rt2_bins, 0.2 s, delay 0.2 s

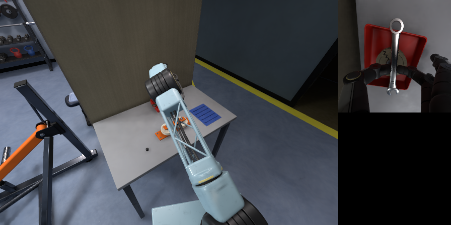R 936 100 47, 0 -1 -100, -86 -50 0, 11, tips 0 -20 158, 30 100 173, 0 14 160, -30 101 173. Camera 22 191 788, 72 -11 -69, -15 -99 0

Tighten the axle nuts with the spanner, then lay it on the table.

0 128 128 128 128 128 128 209 128 125 128 128 137 122 128 132 128 128 136 122
